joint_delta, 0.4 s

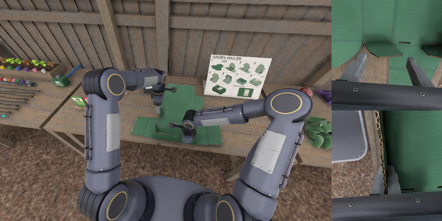R joints 5 51 35 113 -63 53 -15, 392 -57 22, 1 0 -100, 100 -1 1, 2. L joints -13 49 -2 73 -20 65 -70, 563 123 108, -3 0 -100, -100 2 3, 72. Torso joints 491. Base. Head 8 50. Camera 49 11 701, 64 9 -77, 14 -99 0

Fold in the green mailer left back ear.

R497509492500492493506498 L501491497554494458513500 E500500
